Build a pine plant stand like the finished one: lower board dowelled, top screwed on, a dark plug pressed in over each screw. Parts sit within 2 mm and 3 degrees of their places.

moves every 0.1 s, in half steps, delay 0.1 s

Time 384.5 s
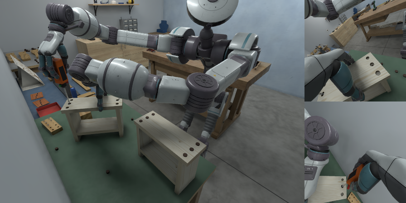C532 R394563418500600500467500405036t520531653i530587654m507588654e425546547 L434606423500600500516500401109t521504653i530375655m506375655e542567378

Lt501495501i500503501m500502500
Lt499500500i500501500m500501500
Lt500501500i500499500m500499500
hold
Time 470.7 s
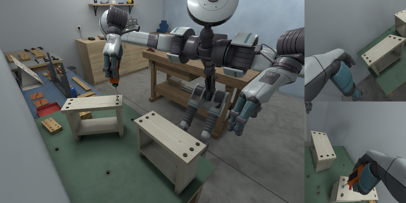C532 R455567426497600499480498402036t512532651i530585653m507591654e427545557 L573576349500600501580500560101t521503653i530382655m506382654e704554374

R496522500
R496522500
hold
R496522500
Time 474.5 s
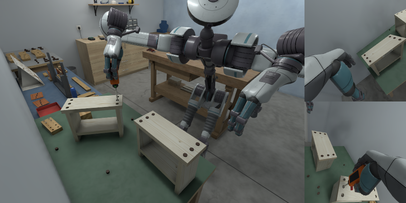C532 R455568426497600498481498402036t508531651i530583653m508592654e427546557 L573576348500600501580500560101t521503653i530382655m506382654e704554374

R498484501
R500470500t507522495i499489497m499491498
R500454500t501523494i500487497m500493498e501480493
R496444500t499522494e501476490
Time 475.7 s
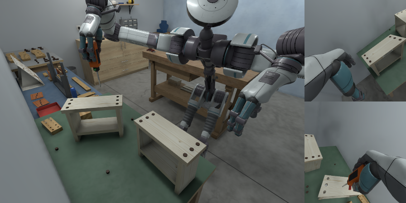C532 R425547430498600499473499404036t510532652i530585654m507591655e428541559 L573576348500600501580500560101t521503653i530382655m506382654e704554374

R383506513499506503500
R383512513499508503500
R383518513501508502500t502520495m500490497e499506498
R383522513500506500500e499504498 Le501498502
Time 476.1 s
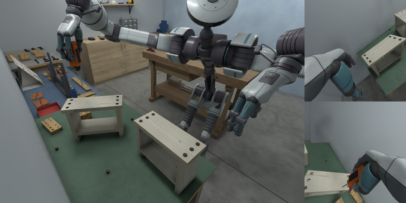C532 R403549433498600499469498405036t510532652i530585654m507591655e427544559 L573576348500600501580500560101t521503653i530382655m506382654e704555374

R386524514498506501500e498508497
R388532513499506503500e497512495
R392542513499506503500e496514489
R394546512499506503500e495510482
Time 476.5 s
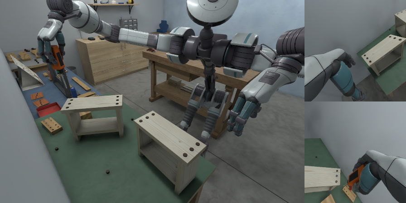C532 R377556437498600499464498407036t509532651i530585654m507591655e427545557 L573576348500600501580500560101t521503653i530382655m506382654e705553374

R398558512501508502500e495516482 Le500506500
R404560509499508503500e495516482
R410568507499506503500e497516483
R421586510501506502500e496526484
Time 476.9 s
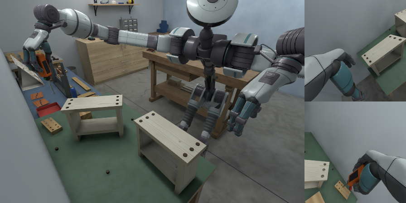C532 R359567439498600499460498408036t509532651i530585654m507592655e425549553 L573576348500600501580500560101t521503653i530382655m506382654e704554374

R431590507499506503500e496528489
R446598506499508503500e498532497
R461598504499508503500e497530499
R478590501e500528504
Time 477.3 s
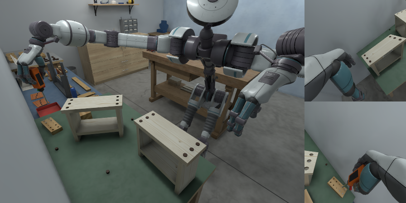C532 R345586441497600500456499410036t509532651i530585654m507592655e425555551 L573576348500600501580500560101t521503653i530382655m506382654e704554374

R487580501499504503500e501526506
R495564498e502520508
R500556500500502500500e500516504
R502540499e499512503
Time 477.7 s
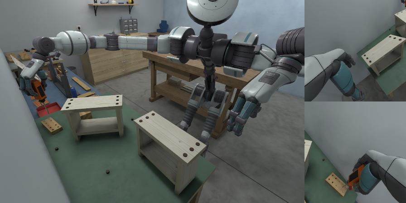C532 R342602441496600499454498411036t509532651i530585654m507592655e425559552 L573576348500600501580499560101t521503653i530382655m506382654e705554374

R502522499e498504501
R500508500e501502502
hold
hold
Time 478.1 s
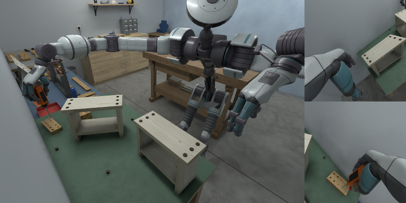C532 R342607441497600499453498412036t509532651i530585654m507592655e425560552 L573576348500600501580500560101t521503653i530382655m506382654e704554374

R503502501
hold
hold
hold
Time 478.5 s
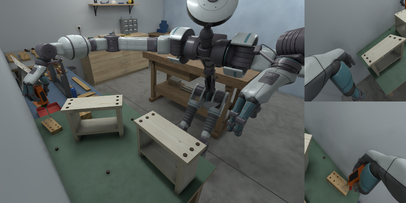C532 R342607441497600500453498412036t509532651i530585654m507592655e425560552 L573576348500600501580500560101t521503653i530382655m506382654e704554374

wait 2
R501500502
R501504502499500503500
R501508502498500504500
R503510501498498504500
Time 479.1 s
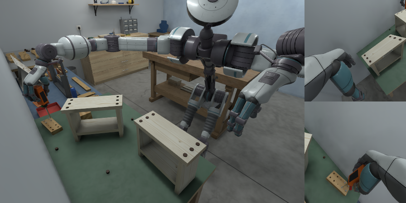C532 R342608441495600499453497412036t509532651i530585654m507592655e425561554 L573576348500600501580500560101t521503653i530382655m506382654e704554374

R503510501
R503512501499500503500
R500510500
R500510500
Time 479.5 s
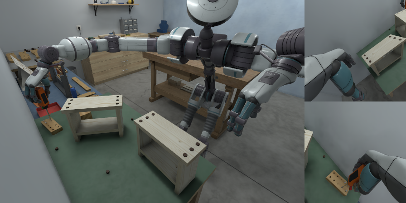C532 R343610441494600498454495411036t509532651i530585654m507592655e425561555 L573576348500600501580500560101t521503653i530382655m506382654e704554374

R500512500
R500514500
R498514501
hold
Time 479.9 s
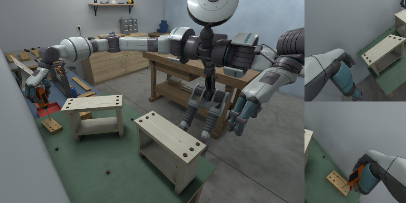C532 R343611441493600498454495411036t508532651i530584654m507592655e425562555 L573576348500600501580500560101t521503653i530382655m506382654e704554374

hold
hold
hold
hold
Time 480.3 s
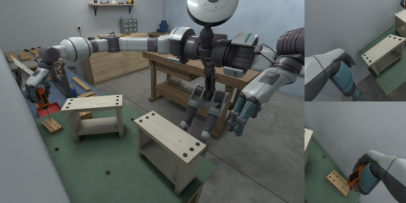C532 R343611441493600498454495411035t508532651i530584654m507592655e425562555 L573576348500600501580500560101t521503653i530382655m506382654e704554374

hold
hold
hold
hold
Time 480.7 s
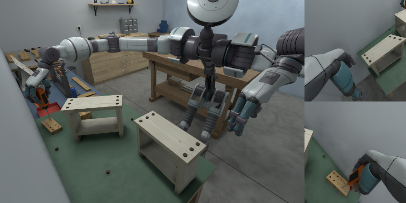C532 R343611441493600498454495411035t508532651i530584654m507592655e425562555 L573576348500600501580500560101t521503653i530382655m506382654e704554374

R498504501
R498498501
R498488501
R500476500
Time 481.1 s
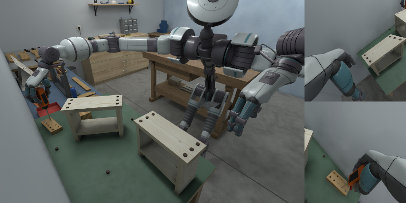C532 R343611442494600498454496411036t508532651i530584654m507592655e425562555 L573576348500600501580500560101t521503653i530382655m506382654e704554374

R500464500
R502458499i500490497m501489497
R502450499500498500500
R503440498e500480496
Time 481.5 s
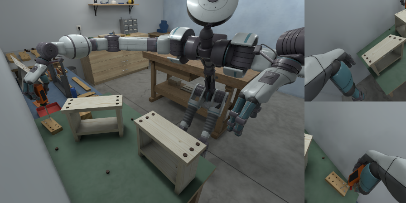C532 R343603441494600498454495411035t508532651i531584654m508592655e425560554 L573576348500600501580500560101t521503653i530382655m506382654e704554374

R505424497500496500500e496472489
R508408493500494500500e498470485
R516396491502492499500e498468480 Le500502500
R522382485500492500500e498458480
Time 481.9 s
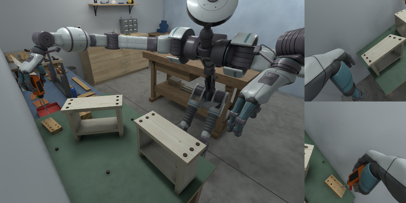C532 R344585440494600497458495410035t508532651i531584653m508592655e425554552 L573576348500600501580500560101t521503653i530382655m506382654e705553374

R532390484503492501500 Le500508500
R537384477501492502500
R549388470500490500500
R557406467500492500500
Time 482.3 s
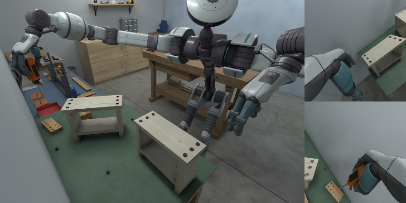C532 R353561435494600498464496407035t508532651i531584653m508592655e425546547 L573576348500600501580499560101t521503653i530382655m506382654e704554374

R569412459500492500500
R576422455500492500500
R584434450500490500500
R591446446500490500500e503478480
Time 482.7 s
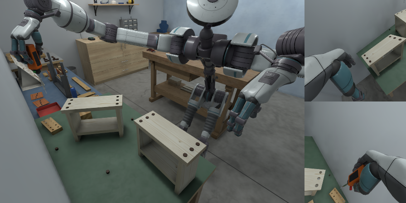C532 R367547426494600497469495405035t508532651i531584653m508592655e425541542 L573576348500600501580499560101t521503653i530382655m506382654e704554374

R596464446500492500500e502478483
R599480444500492500500e502484483
R593504445501492497500e500498479
R583520451501492497500e498508485
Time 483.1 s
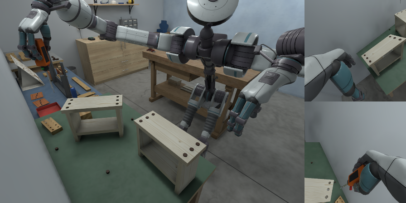C532 R387543415494600497475496403035t508532651i531584653m508592655e425538539 L573577348500600501580499560101t521503653i530382655m506382654e704554374

R562532463499494498500e498512497
R540544477500496500500e498514505
R520552491
R508544498499498498500
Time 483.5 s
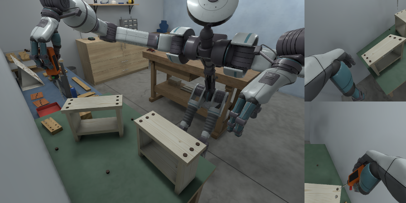C532 R396552409494600497478496403035t508532651i531584653m509592655e424540538 L573576348500600501580499560101t521503653i530382655m506382654e704554374

R502532499
R498520501
R500508500
hold
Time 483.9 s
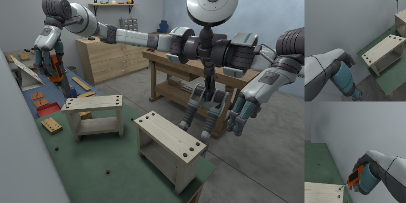C532 R396557409495600497478496403035t508532651i531584653m509592655e424543539 L573576348500600501580500560101t521503653i530382655m506382654e704554374

hold
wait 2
R501500502
R501502502
R501506502
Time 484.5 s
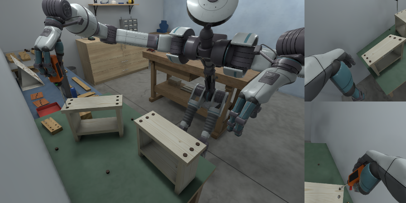C532 R396557409495600497478496402035t508532651i531584653m509592655e424543540 L573576348500600501580500560101t521503653i530382655m506382654e704554374

R502508503501500502500
R502510503
R501512502
R500514500
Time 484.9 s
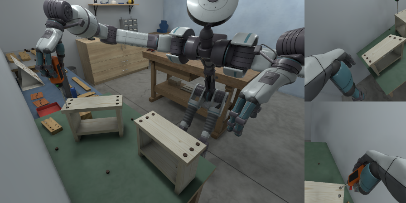C532 R397559410495600497478496402035t508532651i531584653m509592655e424544541 L573576348500600501580500560101t521503653i530382655m506382654e704554374

R500514500
R500510500i499491498m499490497
R501508502
R503504501
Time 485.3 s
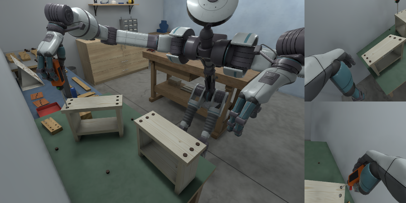C532 R396562409495600497478496402036t508532651i531584654m508592655e424546541 L573576348500600501580500560101t521503653i530382655m506382654e704554374

hold
hold
R500498500
hold
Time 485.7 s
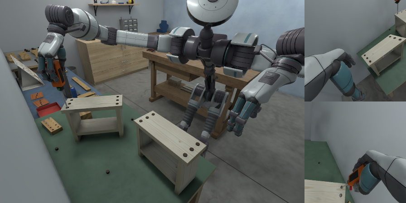C532 R397563410495600497478496402036t508532651i530584654m508592655e424546541 L573576348500600501580500560101t521503653i530382655m506382654e704554374

hold
hold
hold
R500500500
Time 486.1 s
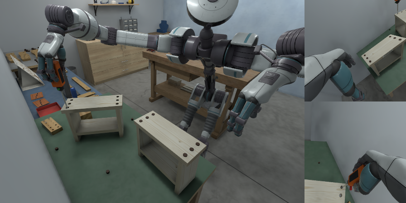C532 R396563410495600497478496402036t508532651i530584654m508592655e424546541 L573576348500600501580500560101t521503653i530382655m506382654e704554374

hold
R500502500
R500502500497500499500
hold
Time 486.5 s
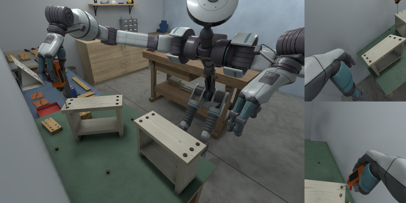C532 R396564409495600497478496402036t508532651i530584654m508592655e424546541 L573576348500600501580500560101t521503653i530382655m506382654e704554374

R501502502
hold
R500504500
R500506500
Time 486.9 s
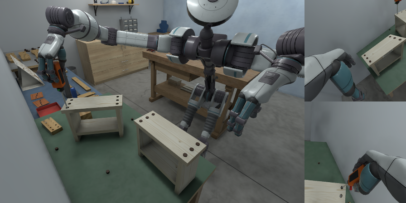C532 R397564410495600496478495403036t508532651i530584654m508592655e424547542 L573576348500600501580500560101t521503653i530382655m506382654e704554374

R498508501
R497510499
R497512499502500499500
R497514499
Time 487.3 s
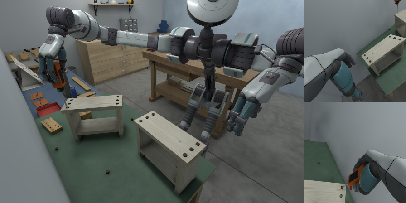C532 R397564409495600496478495403035t507532651i530584654m508592655e424547542 L573576348500600501580500560101t521503653i530382655m506382654e704554374

hold
R497514499
hold
R497514499
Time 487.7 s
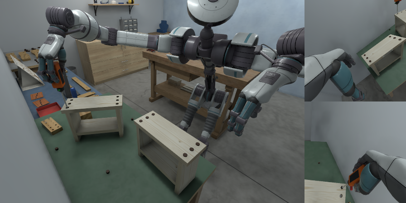C532 R397565409495600496479495402035t506532651i530584654m508592655e424547542 L573576348500600501580500560101t521503653i530382655m506382654e704554374

R497516499
hold
hold
hold
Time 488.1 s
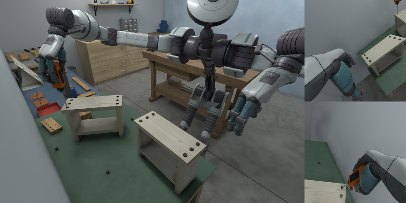C532 R397565409495600496479495402035t506532651i530584653m508592655e424547542 L573576348500600501580500560101t521503653i530382655m506382654e704554374

R496516500
hold
hold
R498516501
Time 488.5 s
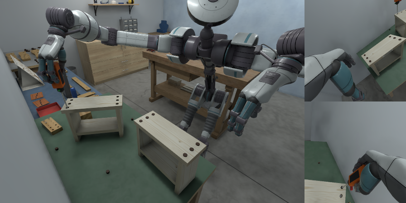C532 R396565409495600496479495402035t505532651i530584653m508592655e424547542 L573576348500600501580500560101t521503653i530382655m506382654e704554374

hold
R497516499
hold
R497518499
